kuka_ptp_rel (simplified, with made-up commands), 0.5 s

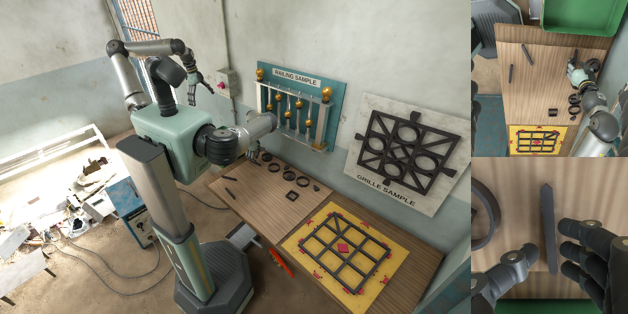R joints 77 1 -107 57 -68 -2 -25, 573 -1 52, 0 0 -100, -99 13 0, 18, tips 0 -19 144, 23 16 146, 0 17 146, -23 17 146. L joints -17 135 40 119 -64 45 -33, 444 247 488, 5 -18 -98, 98 -17 8, 126, tips 0 76 145, 23 -74 147, 0 -74 147, -23 -74 147. Torso joints 840. Base. Camera -403 -732 1058, 57 53 -63, 61 -78 -10

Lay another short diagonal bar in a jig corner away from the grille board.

R: PTP_REL {A1 -0.99, A2 -0.31, A3 -0.51, A4 -0.96, A5 0.91, A6 -0.26, A7 -0.50}
